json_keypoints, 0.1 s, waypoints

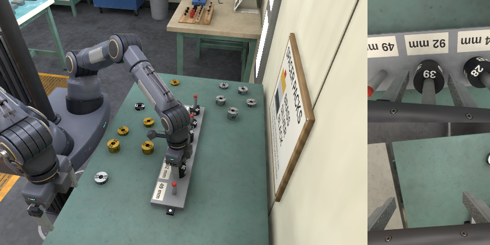R 311 -432 1062, 0 0 -100, 0 100 0, 110. L 548 -143 901, 5 -1 -100, 16 99 0, 64. Base. Camera 670 -739 1666, -13 73 -67, 98 19 1
{"right": {"points": [311.5, -431.9, 1182.3, 311.2, -496.7, 1062.2, 311.3, -366.7, 1062.4]}, "left": {"points": [542.1, -142.4, 1020.7, 554.7, -102.0, 900.9, 541.7, -184.7, 900.9]}, "base": [0.0, 0.0, 0.000]}

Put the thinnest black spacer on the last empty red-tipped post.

{"right": {"points": [311.5, -431.2, 1182.2, 311.3, -496.2, 1062.1, 311.4, -366.2, 1062.2]}, "left": {"points": [541.4, -142.8, 1030.7, 554.2, -102.0, 911.0, 542.2, -184.8, 910.7]}, "base": [0.1, -0.4, 0.000]}
